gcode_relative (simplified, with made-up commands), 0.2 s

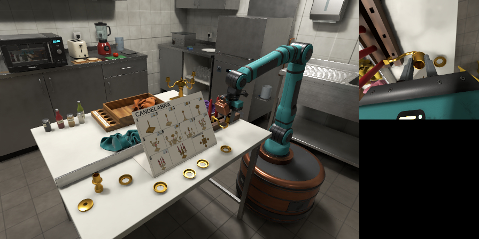R 269 559 128, 5 -1 -100, -97 23 -5, 28. Base. Camera -102 1548 663, 51 -72 -47, -81 -59 2

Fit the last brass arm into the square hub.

G91 G1 X0.5 Y0.1 Z10.1 A0.0 B0.1 C-1.0 S0.2
